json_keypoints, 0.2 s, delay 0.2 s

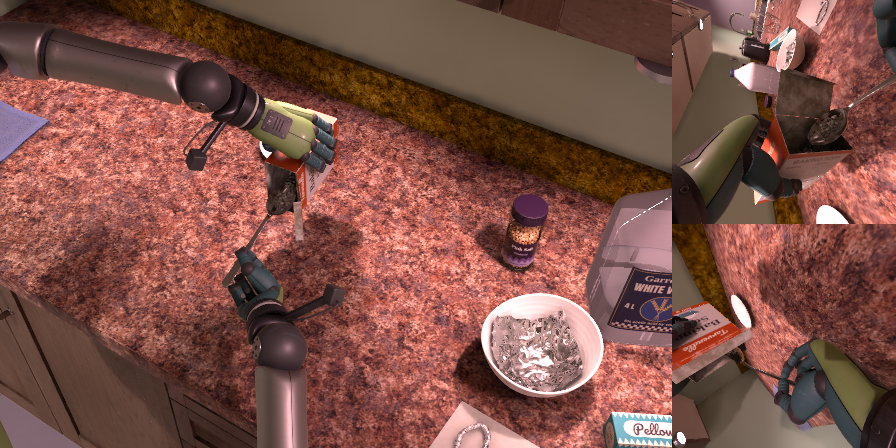R 523 138 131, -1 96 29, 40 27 -88, 0, tips 18 38 106, 20 52 108, 6 45 62, -10 43 56, -22 42 51. L 679 200 199, 50 27 -82, -49 87 -1, 51, tips 15 -7 124, 21 -73 125, 5 -73 126, -13 -73 121, -28 -74 109. Camera 199 -604 1023, 39 57 -72, 84 -55 1
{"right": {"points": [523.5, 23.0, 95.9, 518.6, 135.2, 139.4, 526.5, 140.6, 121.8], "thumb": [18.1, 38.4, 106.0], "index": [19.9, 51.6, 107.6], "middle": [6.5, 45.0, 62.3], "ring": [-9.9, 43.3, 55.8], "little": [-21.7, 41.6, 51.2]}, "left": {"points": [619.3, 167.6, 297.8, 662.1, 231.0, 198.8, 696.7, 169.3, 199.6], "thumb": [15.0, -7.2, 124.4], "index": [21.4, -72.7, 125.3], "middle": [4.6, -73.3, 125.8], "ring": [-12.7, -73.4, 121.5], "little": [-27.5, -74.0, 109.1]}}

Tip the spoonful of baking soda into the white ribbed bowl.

{"right": {"points": [525.7, 26.2, 114.1, 526.3, 140.8, 151.1, 531.8, 145.1, 132.3], "thumb": [19.7, 48.3, 100.9], "index": [21.4, 42.1, 101.3], "middle": [6.5, 45.1, 62.2], "ring": [-10.0, 42.7, 56.1], "little": [-21.1, 40.8, 51.7]}, "left": {"points": [618.9, 167.4, 298.2, 665.6, 224.4, 199.4, 692.9, 175.8, 200.0], "thumb": [13.9, -31.2, 121.5], "index": [21.4, -59.7, 122.8], "middle": [4.0, -66.4, 123.8], "ring": [-12.5, -71.0, 120.8], "little": [-27.4, -73.9, 109.1]}}
